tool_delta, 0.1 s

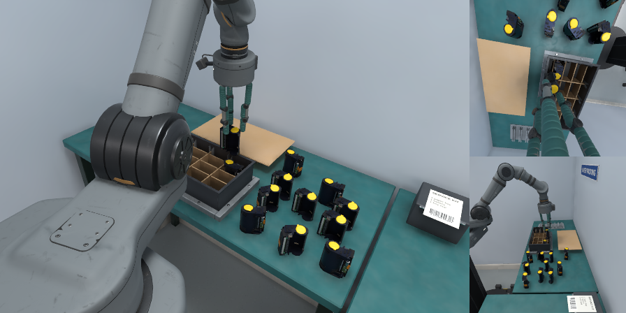R 12 430 748, 2 100 7, 29 6 -96, 37. Base. Camera 613, 2 58 81, 100 -4 0

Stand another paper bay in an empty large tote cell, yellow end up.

R464486501500500493492 B500500500
